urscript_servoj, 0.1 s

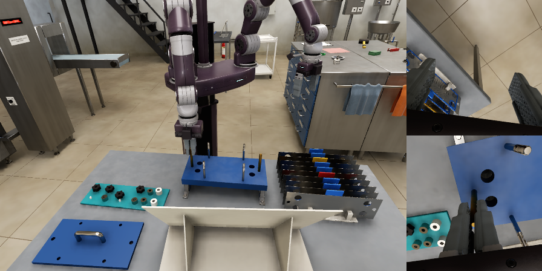R joints 26 19 46 98 -1 17 17, 354 -333 150, 1 -1 -100, 67 75 0, 9. L joints 2 17 17 107 0 39 -2, 423 202 284, 0 0 -100, 0 100 0, 94. Torso joints 830. Base. Camera 990 -656 651, -73 44 -52, 54 84 -4
servoj([0.4531, 0.3245, 0.7976, 1.7132, -0.0181, 0.2942, 0.2926]) # right
rq_move(230) # right
servoj([0.0362, 0.3011, 0.2987, 1.8600, -0.0012, 0.6827, -0.0353]) # left
rq_move(0) # left
set_torso([0.830])
set_base([0.000, 0.000, 0.0000])

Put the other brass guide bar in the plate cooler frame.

servoj([0.4541, 0.3405, 0.8043, 1.7046, -0.0119, 0.2827, 0.2857]) # right
rq_move(255) # right
servoj([0.0370, 0.2967, 0.2990, 1.8641, -0.0010, 0.6818, -0.0363]) # left
